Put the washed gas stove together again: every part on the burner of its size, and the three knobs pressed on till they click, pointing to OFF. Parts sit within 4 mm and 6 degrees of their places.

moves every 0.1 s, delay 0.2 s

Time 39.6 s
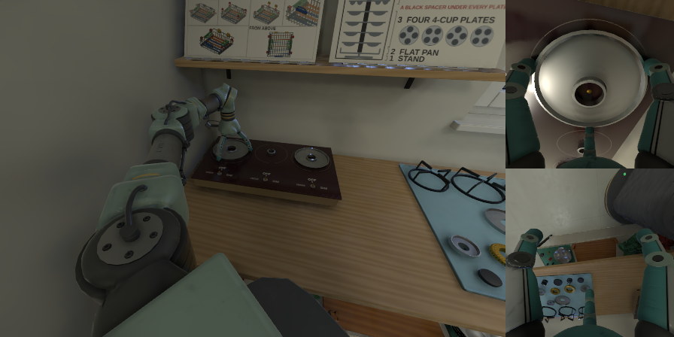C540 R612565218500600500437500577142t500418647i571541647m429541647e616531152 L474621426500600500454501589142t500587643i576457642m425457643e446559361 E550540

Lt499479506
Lt499489504i486508505m515510506
Lt500499500i500500501m500500501
L500499498t500501499i501499499m499499499
Lt500503498i502499498m498499498
Lt500503498i502499498m498499498
Li502499498m498499498
hold
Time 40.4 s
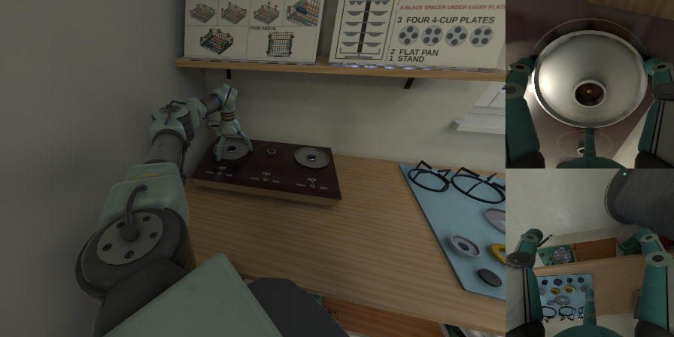C540 R612565218500600500437500577142t500418647i571541647m429541647e616531152 L474621426500600500454501589142t500589641i578456641m423455641e446559361 E550540

Lt500503498
L499496499t500505497i503498499m497499499
L499492499t500504498i503498499m497498499
L503485496i503498499m497498499
L509476491m498499499
L520472481500501500500
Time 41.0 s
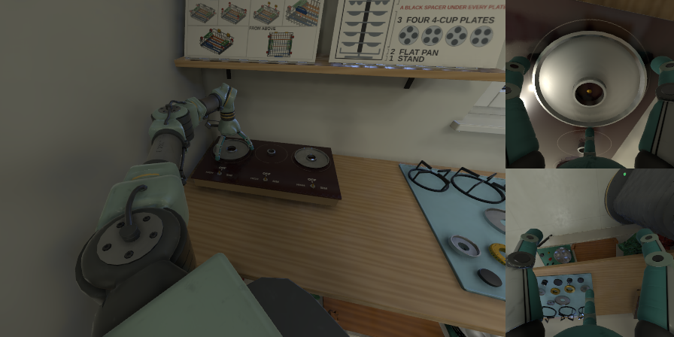C540 R612565217500600500437500577142t500418647i571541647m429541647e616531152 L474621426501600500454501589142t500596638i582453639m418453639e446559361 E550540

L534471469500502501500
L543477460500503501500t500492506i492504506m507504506
L548485457500504501500t500488508i489506508m510506508
L541492462t500488508i489506508m511506508
L530496472t500489505i488507505m512507505
